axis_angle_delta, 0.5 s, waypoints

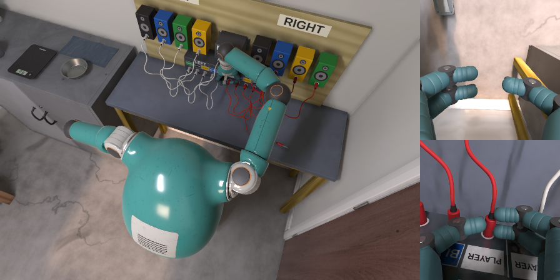R 579 -17 967, 15 -7 -99, -20 97 -10, 7, tips 0 -13 130, 12 12 129, -12 10 131. L 195 345 537, -1 0 -100, 1 100 0, 26, tips 0 22 130, 12 -21 131, -12 -21 131. Base. Camera -243 -223 1978, 43 16 -89, 36 -93 1

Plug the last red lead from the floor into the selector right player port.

right position: -1.2 -0.3 1.6; rotation: 0.94 0.34 -0.01 3.5; gripper: 2.9; thumb: 0.0 -1.1 0.0; index: 0.0 1.0 0.2; middle: 0.0 1.5 0.0
left position: 0.0 0.0 0.0; gripper: 2.6; thumb: 0.0 0.0 0.0; index: 0.0 0.0 0.0; middle: 0.0 -0.1 0.0
base: 0.0 0.0 0.0
